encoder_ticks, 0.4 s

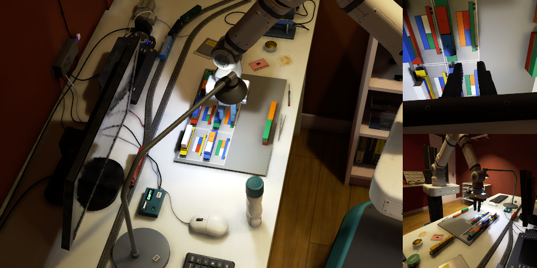R joints -5 46 102 4 32 80, 600 53 68, 0 4 -100, -98 -21 0, 21. Torso joints 417. Base. Camera 68 1209 1421, 31 -59 -75, -90 -43 -4
1993,2567,3209,2091,2417,2954,21,417,0,0,2048

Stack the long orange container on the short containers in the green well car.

2075,2524,3352,2071,2317,2887,21,417,0,0,2048
